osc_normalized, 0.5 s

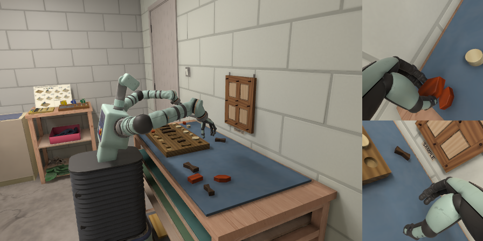R 496 -457 150, 0 -4 -100, 97 26 -1, 50, tips 13 8 104, 17 70 106, 4 71 105. L 659 226 93, 0 -1 -100, -94 34 -1, 22, tips 13 -21 104, 17 -56 105, 3 -56 105. Base. Camera -110 -1502 568, 38 89 -27, 92 -40 -3

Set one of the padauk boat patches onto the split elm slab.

[0.000, 0.000, 0.000, 0.000, 0.000, 0.000, -0.25, 0.000, 0.000, 0.000, 0.000, 0.000, 0.000, 0.000, 0.000, 0.000, -0.572, 0.354, -0.004, 0.003, 0.000, 0.530, 0.81, 0.000, 0.000, 0.000, 0.000, 0.000, 0.000, 0.000, 0.000, 0.000, 0.000, 0.000, 0.000]
